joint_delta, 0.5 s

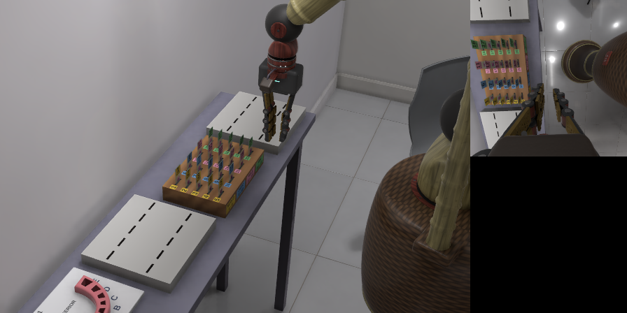R joints -19 -8 35 110 -1 44 92, 428 140 217, 0 -1 -100, -95 -31 1, 19. Torso joints 282. Base. Camera -365 1246 1083, 52 -63 -57, -76 -65 3

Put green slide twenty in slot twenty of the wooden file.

R500486485499500526500564 B500500500
